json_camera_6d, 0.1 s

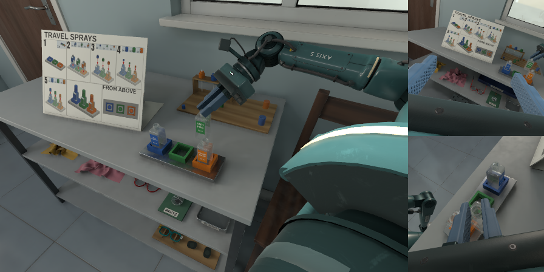R 0 -68 505, -74 64 19, -34 -61 72, 17. L -441 149 52, 6 -59 81, 100 1 -7, 110. Base. Head -41 40. Camera 431, 0 -77 -64
{"right": {"position": [0.000, -0.068, 0.505], "rotation": [-0.578, -0.467, -0.669, -0.337, -0.610, 0.717], "gripper": 0.017}, "left": {"position": [-0.441, 0.149, 0.052], "rotation": [-0.028, -0.809, -0.587, 0.998, 0.014, -0.066], "gripper": 0.110}, "base": [0.000, 0.000, 0.000], "head": [-0.721, 0.699]}

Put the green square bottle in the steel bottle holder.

{"right": {"position": [-0.003, -0.067, 0.504], "rotation": [-0.578, -0.468, -0.669, -0.337, -0.610, 0.717], "gripper": 0.000}, "left": {"position": [-0.441, 0.149, 0.052], "rotation": [-0.028, -0.809, -0.587, 0.998, 0.014, -0.066], "gripper": 0.110}, "base": [0.000, 0.000, 0.000], "head": [-0.720, 0.699]}
